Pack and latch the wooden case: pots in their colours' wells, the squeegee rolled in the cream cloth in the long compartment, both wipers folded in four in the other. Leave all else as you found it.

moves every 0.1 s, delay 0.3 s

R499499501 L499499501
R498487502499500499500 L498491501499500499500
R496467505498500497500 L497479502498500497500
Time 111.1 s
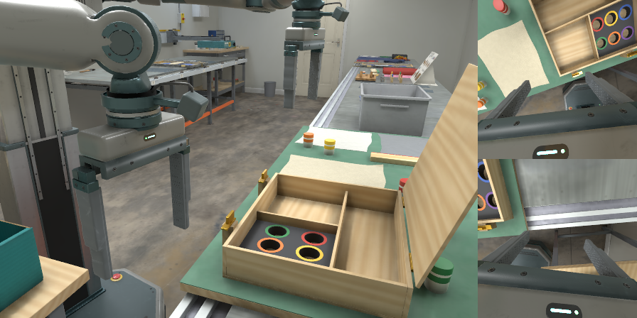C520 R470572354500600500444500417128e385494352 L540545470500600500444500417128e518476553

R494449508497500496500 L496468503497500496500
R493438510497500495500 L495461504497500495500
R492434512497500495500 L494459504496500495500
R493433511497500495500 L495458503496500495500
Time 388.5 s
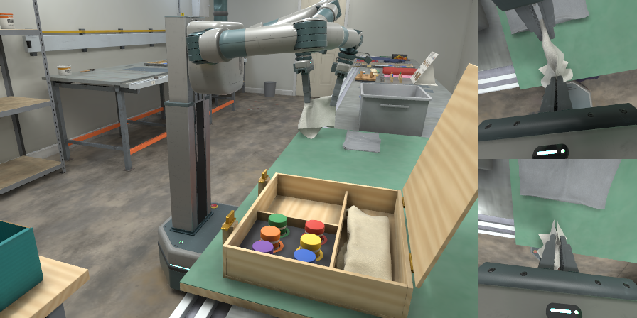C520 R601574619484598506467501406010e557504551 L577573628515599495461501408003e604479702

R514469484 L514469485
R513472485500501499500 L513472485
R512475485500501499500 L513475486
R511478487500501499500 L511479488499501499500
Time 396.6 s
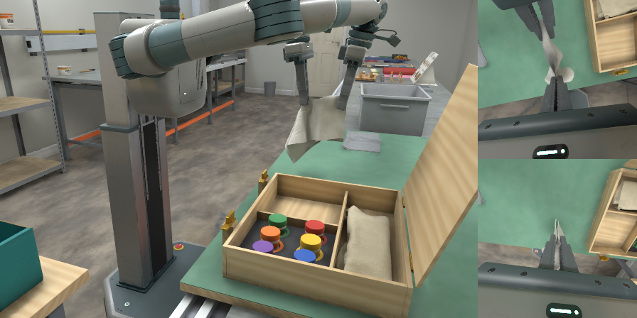C520 R575556504484599507463501407010e519495446 L551554513515599494458501409003e566472596

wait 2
R498499500500501500500 L498499501500501500500
R494499497500504500500 L496500501500504500500
R489500493500509500500 L492500501500509500500
R485501490500512500500 L490501501500512500500
R482502489500515500500 L488502500500514500500
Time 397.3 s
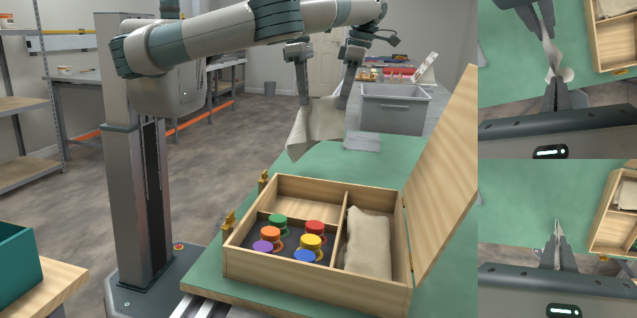C520 R575556504484599507463500407010e519495446 L550555513515599494457501410003e566472597

R482503489500516500500 L489504501500516500500
R482505489500516500500 L489505502500516500500
R482507490500516500500 L491507502500516500500
R483508491500515500500 L492509502499516500500
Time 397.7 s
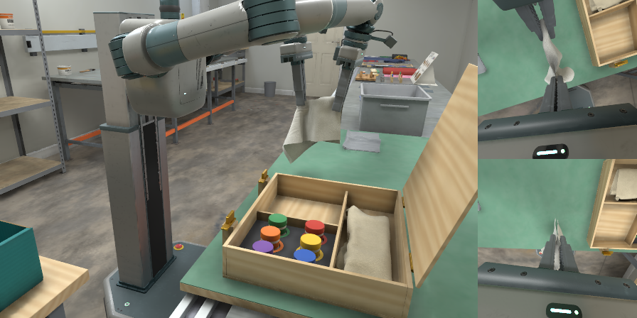C520 R570556500486599509450500414010e515495440 L547555513514599492445501417003e566474597

R485511492500515501500 L493511503499516500500
R487513494500514501500 L495513504499515500500
R490516496499514501500 L498516505499514501500
R492519498499513501500 L500519506499512501500e508517509
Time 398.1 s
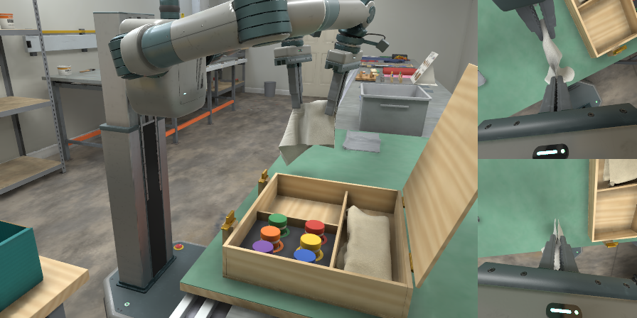C520 R565559497488599511436500423010e510496433 L545558513512599489431501427003e568477598

R496522500499511501500 L503522507499511501500e508518510
R498524502499510501500 L505524508499510501500
R502527504499508501500 L508527509499509501500
R505529506498507501500e509513507 L510530510498508502500
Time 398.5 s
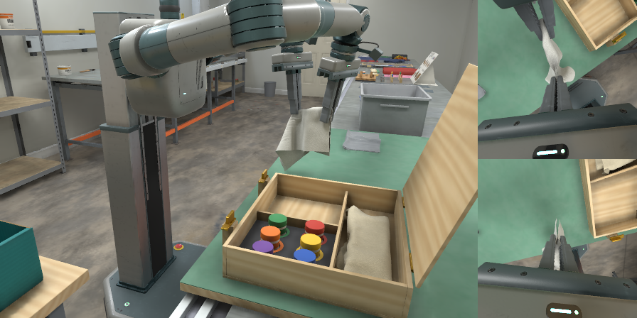C520 R563565496488599512426499433010e508498430 L545564515510599487422499437003e570482601

R508532508498506502500e513513512 L513532511498506502500
R512533510498505502500e516515516 L515533513498505502500
R514534511498504502500 L517534514498504502500
R517535513498503502500 L519535515497503503500
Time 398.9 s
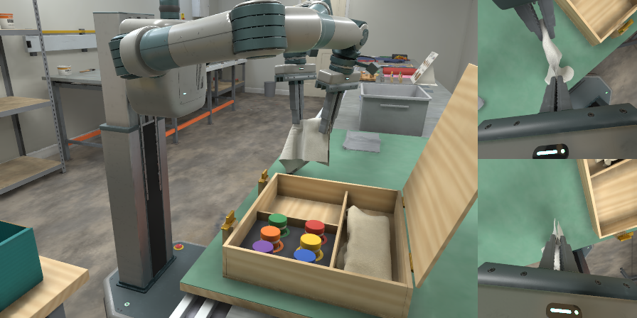C520 R564574497487599511421497439010e511502432 L548573517507599484417497445003e573489606

R518535514497503503500 L520535515497502503500
R520535515497502503500 L521536516497502503500
R521534515497502503500 L522534517498501503500e504529525
R522533515497501503500 L522533517498501503500e503527527
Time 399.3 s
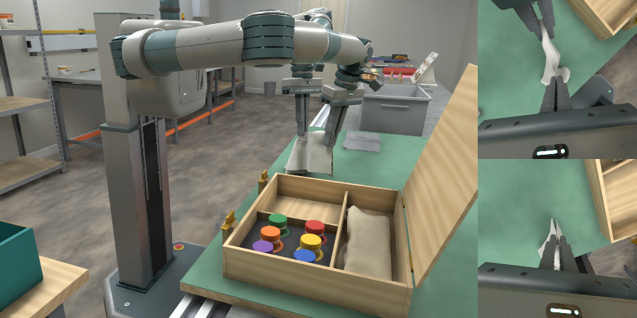C520 R569585501484598510418493443010e516508438 L554584522503598482415493448003e576499613

R521531515 L522531517498501503500e502525527
R521529516498500502500 L522529516497501503500e500523524
R521526516498500502500 L522526516497500503500e499521523
R521523516498500503500 L521524515498500503500e499521521
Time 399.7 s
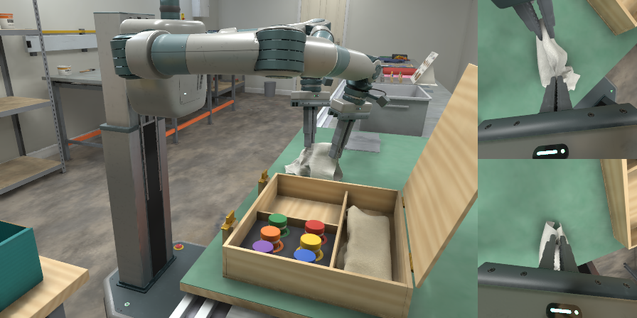C520 R577596506480598507418487444010e523514448 L562595527499598479415488449003e577507622

R520519515498500502500 L520519514498500503500
R519517514498500502500 L519517514498500502500
R517514512498500502500 L517514513498500502500
R515512511498500502500 L516512512
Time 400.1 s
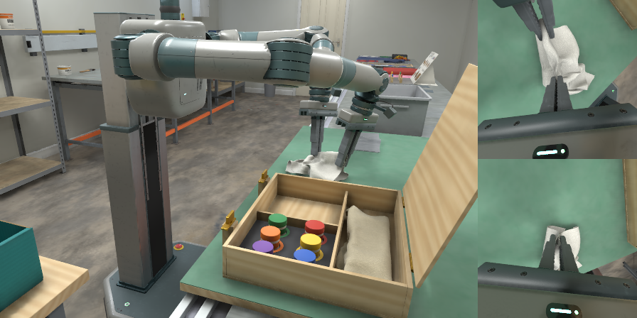C520 R583603510477597505418484444010e529520460 L568602531496597477415484450003e576513629

R514509510 L515509510499500502500
R512507509498500501500 L513507509
R508504506 L509504506499500501500
hold
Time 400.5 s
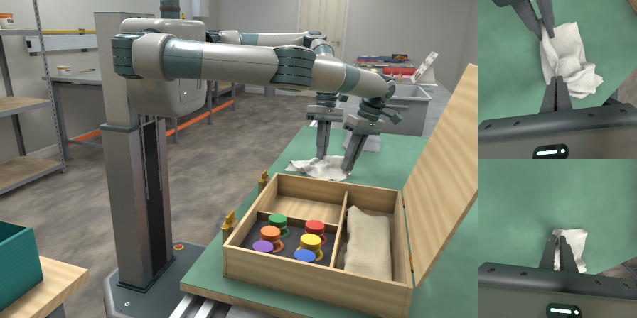C520 R588607514475597503419481445010e533524470 L573606536494597475415482450003e576517634

hold
hold
R499499499
hold
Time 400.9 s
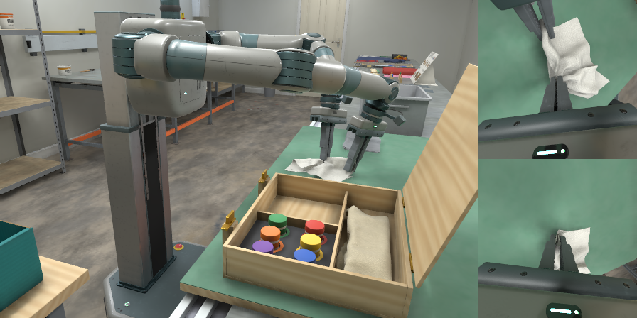C520 R591609516474597502419479445010e534525475 L576608537493596474415480450003e575519636

hold
hold
hold
R498498499 L498499499
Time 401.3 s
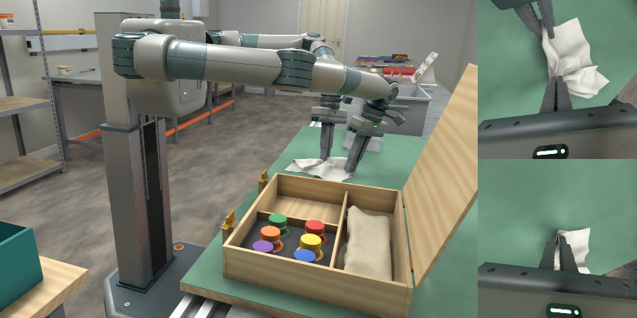C520 R591609516474597502419479445010e534525476 L576608537493596474415480450003e575519636

hold
hold
L499499499
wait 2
R500498502500499500500 L499498502500499500500
R501496506500498500500 L500496505500498500500
R503495511500497500500 L502495510500497500500
R505494515500496499500 L503494513500496500500
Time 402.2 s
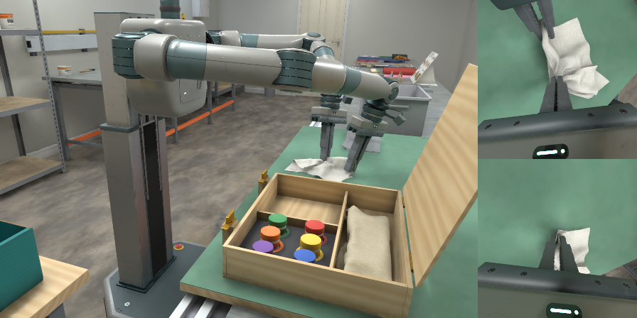C520 R591608516474597502419479445010e534525476 L576608537493596474415480450003e575519636

R507494519500496499500 L504495516500496500500
R508495521500495499500 L504495518500496500500
R508497523500495500500 L505497520500495500500
R508499523500495500500 L505499521500495500500
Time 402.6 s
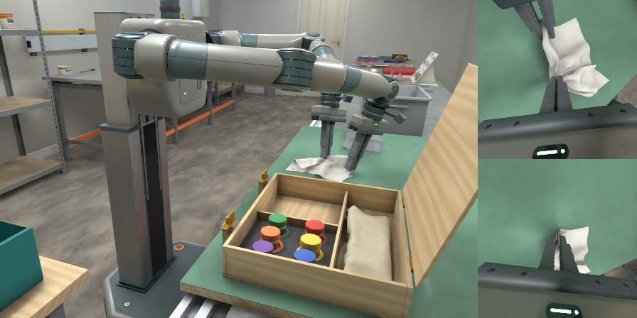C520 R592607519474597501421479442010e535525481 L577606540494596474417480448003e574518640

R508501523500496500500 L506501521501495500500
R508502522500496499500 L505502520501496500500e495499516
R506503519500497499500 L504503517
R505503515500497499500 L503502514500498500500
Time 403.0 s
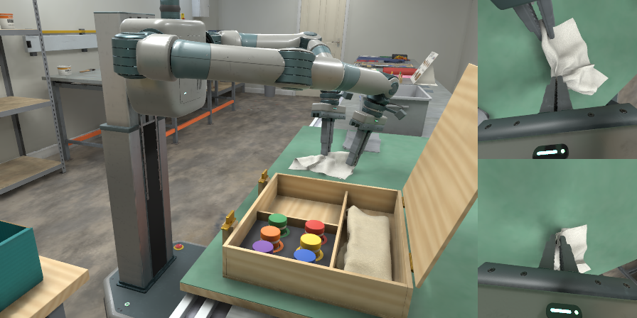C520 R595607526474597500424479439010e536526492 L578606546495596473420480443003e572518646

R502502510 L502502509
L501501505500499500500
hold
L499499500
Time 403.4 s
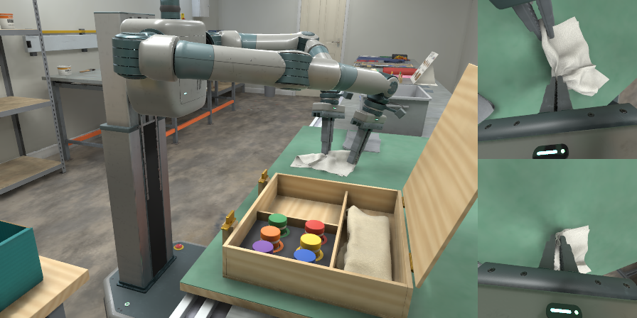C520 R598608532474597499426480436010e536528502 L580607551496596474422480441003e571518650

hold
hold
hold
hold
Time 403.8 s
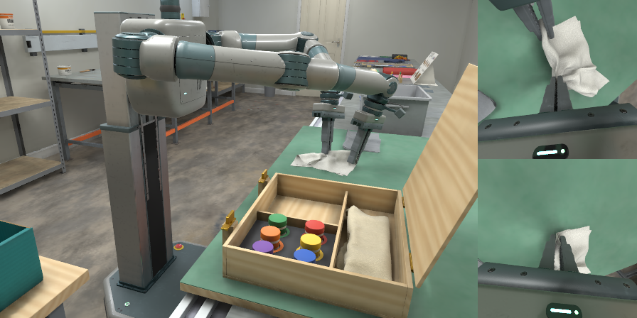C520 R598608533475597499426480436010e536529503 L580607552496596473422480440003e571518651

R497498499
R496498499
hold
hold
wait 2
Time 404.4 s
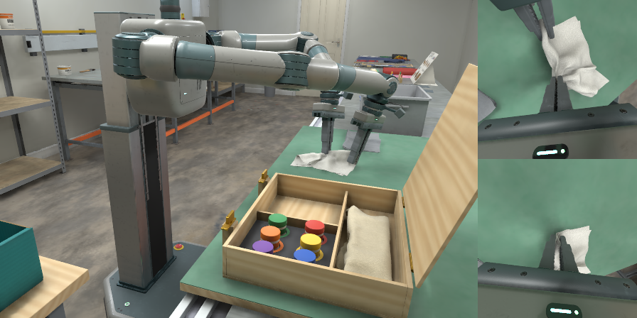C520 R598608533475597499426480436010e536528502 L580607552496596473422480440003e571518651

R499499501501500500510 L500499501501500499513
R501499502502500499520 L502499502501500499527
R503499504503500497500 L504499504502500497500
R504498505503500496512 L506499506503500496512
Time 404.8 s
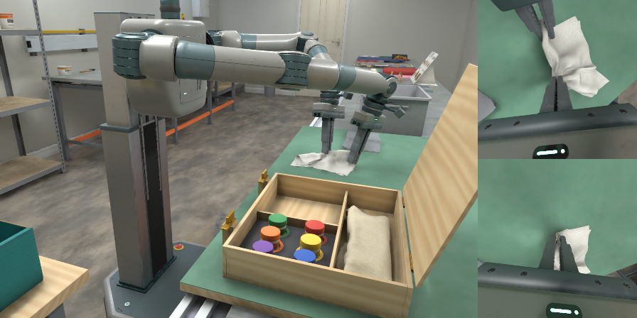C520 R598608533475597499426480436020e536528502 L580607552496596474422480440008e571518651

R506498506504500495500 L507499507504500495500
R507498507504500495504 L508499507505500495504
R507499508505500494500 L508498508505500494500
R508498509506500493500 L509498509506500494500
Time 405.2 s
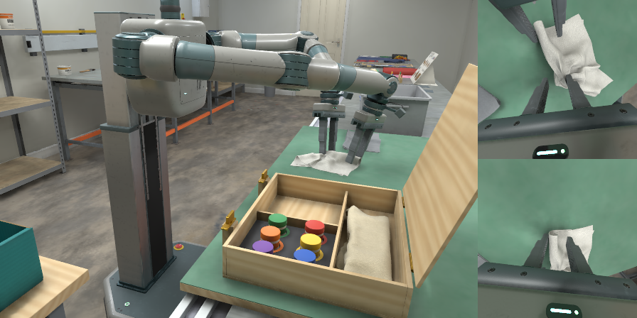C520 R600608535478597502426484435042e536528501 L582607554499597476422485440042e571517651

R509497509506501493500 L510496510506500493500
R509495509507501493500 L510495509506500493500
R509492510506501493500 L510492509506500493500
R508489509505500494500 L509490509506500494500
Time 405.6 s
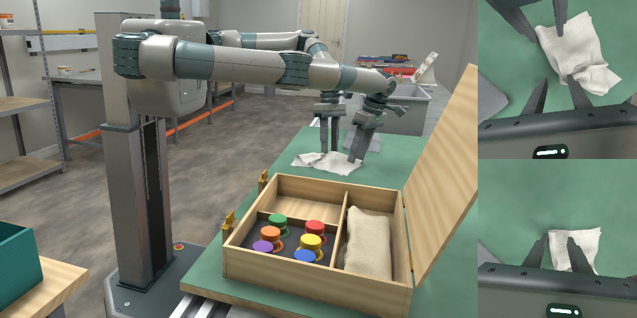C520 R603608538484598507425492434046e536528497 L585607557505598482421493439046e571515650

R506484507504500495500 L507485507505500495500
R503479504504500496500 L504479504
R498471500 L500471500e499482498
R494465496 L495466496e499479496
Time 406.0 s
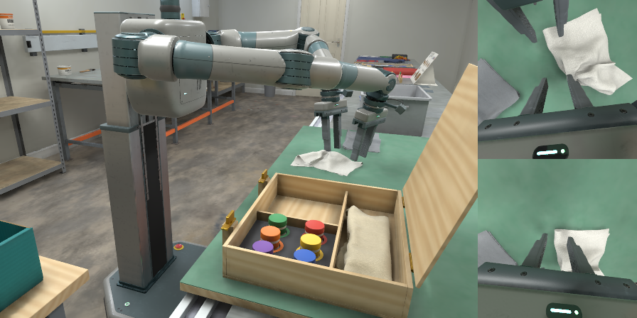C520 R606605541491599513424502435046e536526494 L589604560512599488421502439046e571512649

R489461491500500500500 L489462491
R483460486499500502500 L483460486499500501500
R477461480498500502500 L477461481
R472464477498500503500 L473464477498500502500
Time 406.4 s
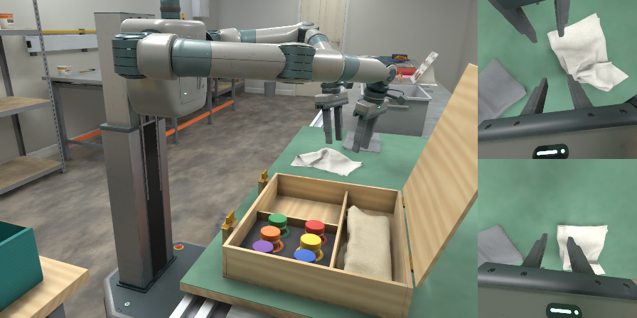C520 R605596540492599515424504435046e536520488 L588595559513599489421504439046e571506648

R470470475 L471470475
R471477476 L472477476
R479485482 L480485483
L488492490
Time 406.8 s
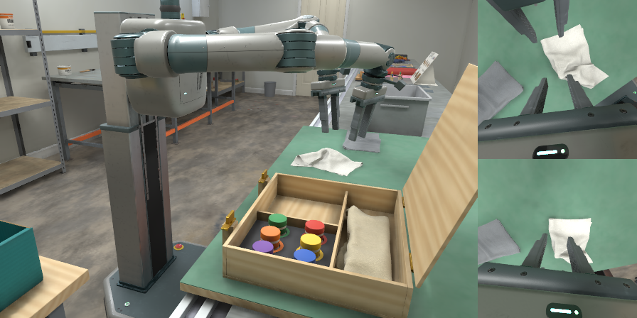C520 R598585534490599513424501435046e534512477 L581584553512599487421501439046e571500645

R494496496
hold
L498499500
hold
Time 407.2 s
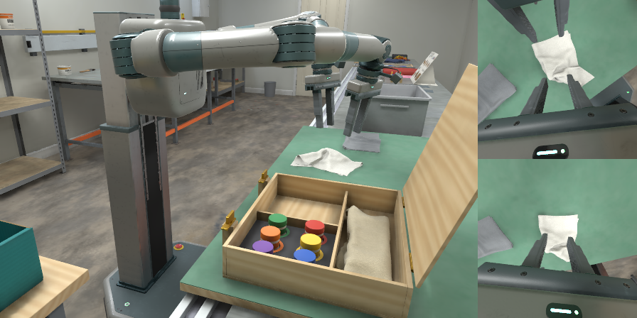C520 R594581530490599513424501435046e532510470 L576581549511599487421501439046e572498641

hold
hold
R499499499
R500499499
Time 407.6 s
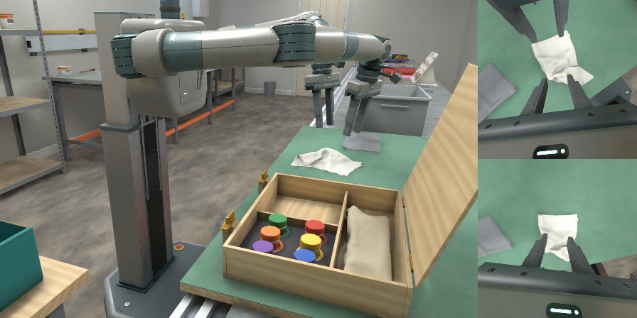C520 R593581529489599513424500435046e532510470 L576581549511599487421501439046e572498641

hold
hold
hold
R497500498500497499500 L501498502500497501500
R496501495500493499500 L503498505500494501500
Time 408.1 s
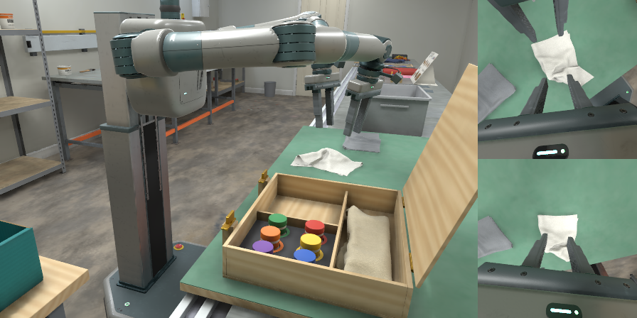C520 R594581529489599513424500435046e532510470 L576581549511599487421501439046e572498641

R495502492499488498500 L507497509500489502500
R494503490499484498500 L509497513500485503500e497498507
R493505489498481498500 L512497515501481503500
R492507488498479498500e499503496 L513497517501479504500
R492508489498477498500e499502497 L515497517501478503500
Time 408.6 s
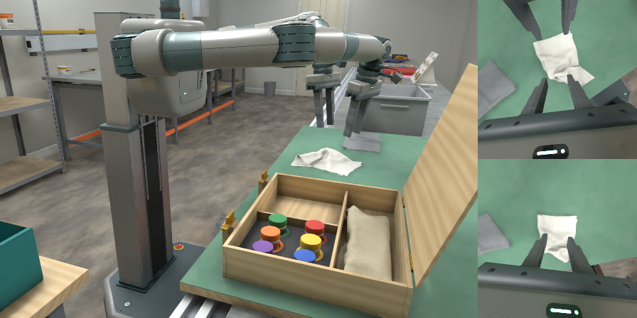C520 R593582528490599511431501427046e532510468 L578580551510599488427499432046e571498643

R492510489498477497500 L516498516500477504500
R493511491499476497500 L517499515500477504500
R493511491499477497500 L519499514500477504500
R494512493499476497500 L520500512501477504500
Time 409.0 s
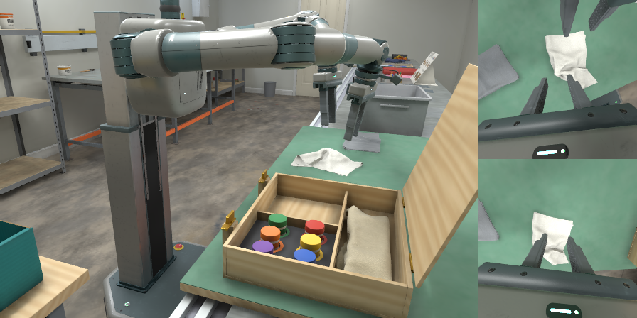C520 R591584525490599507447501415046e531510467 L582580556509599490441497419046e570497646

R494513493498477497500 L520500511501477503497
R494513495498476497500 L521501509501477503500
R495514495498477497503 L521501508501477503500
R495514496498476498500 L522502505500477504500
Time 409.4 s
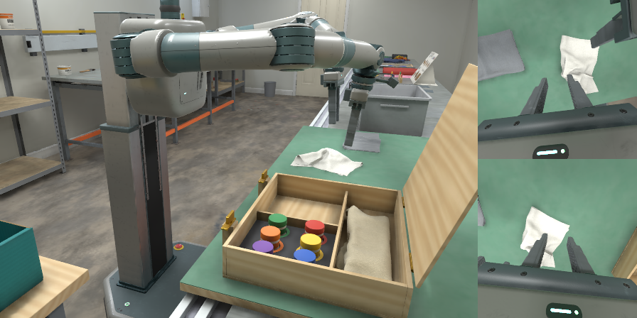C520 R590588522492600504470501405046e530512464 L588580560506600492463495407045e569498648

R496514496498477498500 L522502503500478504500
R496514496498477498500 L523503501500478504500e504502489
R496514497499477497500 L522503499500477503500
R497514497499477497500 L522504498501477503500
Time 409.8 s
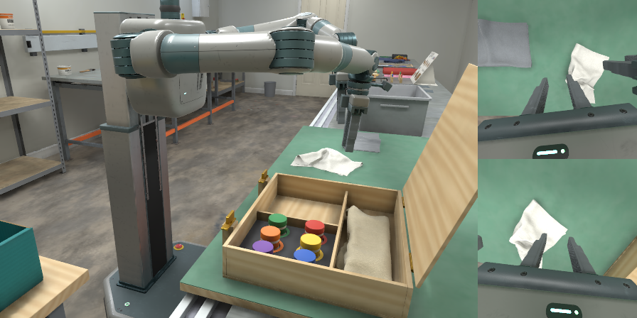C520 R588593521494600500495499400049e530514463 L595581563504600494487495401043e570500647

R497514497499476497500 L521504496501477503500
R497514498498476497500 L521505494501477503500
R498515498498476497500 L521505493500477503500
R498515499498477497500 L521505492500477503500
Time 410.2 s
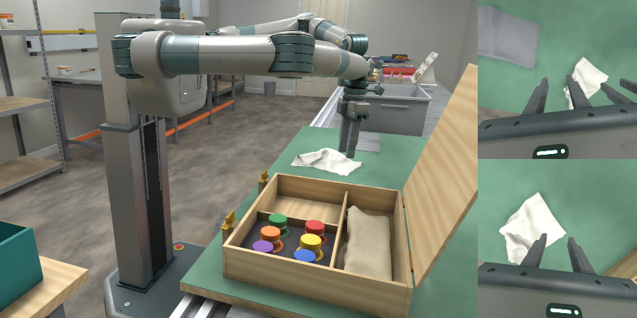C520 R588598520497600497520498402049e530516462 L602582563501600495512495401043e571500644

R499515499498477497500 L520505491500478504497
R498514499499480498500 L520505490500478504500
R498514499499484498500 L518506489500478504500
R498513499 L517505489500479503500
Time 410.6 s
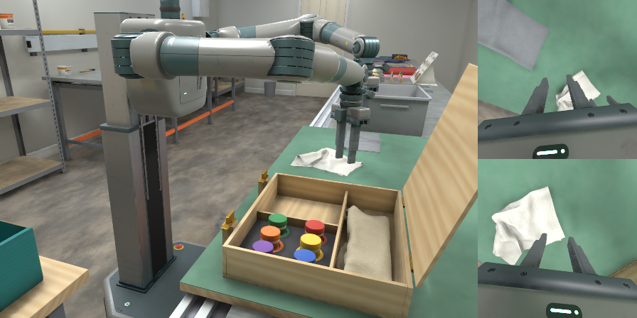C520 R588602519501600495544495410049e530518461 L609584561498600495536496407042e573502638

R499512499500495499500 L515504489500481502500
R499509500 L512503491500484502500
R499507500 L509502493500488501500
R499506500
